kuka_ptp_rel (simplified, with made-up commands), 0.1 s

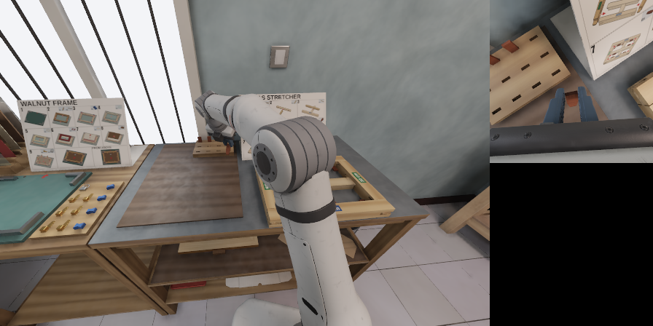R joints -40 26 74 -25 64 61, 613 350 103, 47 -11 -87, -22 -97 0, 19. Torso joints 255. Base. Camera 9 166 461, 79 15 -60, 18 -98 0

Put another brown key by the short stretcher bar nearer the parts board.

PTP_REL {A1 1.45, A2 -2.11, A3 2.60, A4 3.66, A5 1.80, A6 0.09}
GRIP(18.1)
